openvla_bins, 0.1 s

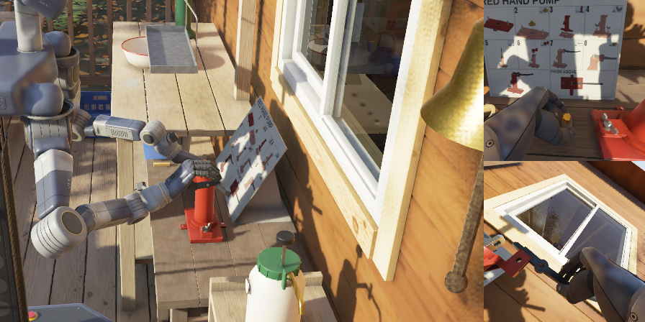R -75 44 1771, 90 14 41, 26 -93 -26, 9, tips 14 31 124, 21 55 125, 4 56 124, -12 56 121, -27 54 108. L -137 86 2147, 23 97 -6, -87 18 -45, 20, tips 15 -22 125, 15 -71 126, 6 -43 74, -10 -40 66, -22 -39 60. Base. Camera 1132, 6 -88 -47

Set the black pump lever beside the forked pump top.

127 131 129 129 133 119 0 128 128 128 128 128 128 128 128 128 128 128 128 128 128 128 128 128 128 128 128 128 52 128 128 128 128 128 128 128 128 128 128 128 128 128 128 128 128 128 128
